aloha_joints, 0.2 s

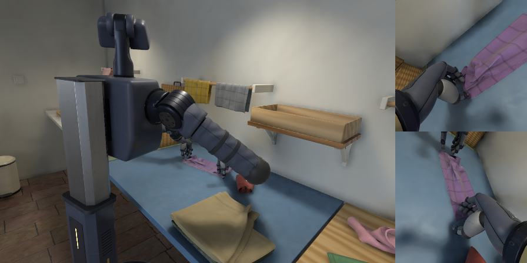R joints 29 51 -47 103 59 -51 -7, 503 -212 21, -1 0 -100, 72 69 0, 42, tips 15 18 124, 21 75 125, 4 76 125, -13 76 122, -28 78 109. L joints 56 31 -82 100 24 -66 66, 554 59 40, 4 -1 -100, -98 20 -4, 26, tips 15 -26 125, 21 -67 125, 4 -67 125, -13 -68 122, -28 -70 109. Torso joints 727. Base. Camera -486 -649 556, 82 50 -27, 53 -84 5
[0.977, 0.533, -1.424, 1.738, 0.424, -1.149, 1.148, 0.27, 0.015, -0.026, 0.125, 0.021, -0.067, 0.125, 0.004, -0.067, 0.125, -0.013, -0.068, 0.122, -0.028, -0.070, 0.109, 0.504, 0.897, -0.827, 1.793, 1.037, -0.882, -0.123, 0.44, 0.015, 0.018, 0.124, 0.021, 0.075, 0.125, 0.004, 0.076, 0.125, -0.013, 0.076, 0.122, -0.028, 0.078, 0.109, 0.727, 0.000, 0.000, 0.000]

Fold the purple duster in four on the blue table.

[0.975, 0.531, -1.425, 1.734, 0.421, -1.146, 1.148, 0.27, 0.015, -0.026, 0.125, 0.021, -0.067, 0.125, 0.004, -0.067, 0.125, -0.013, -0.068, 0.122, -0.028, -0.069, 0.109, 0.505, 0.896, -0.827, 1.792, 1.038, -0.882, -0.124, 0.44, 0.015, 0.017, 0.124, 0.021, 0.076, 0.125, 0.004, 0.076, 0.126, -0.013, 0.076, 0.122, -0.028, 0.078, 0.109, 0.727, 0.000, 0.000, 0.000]
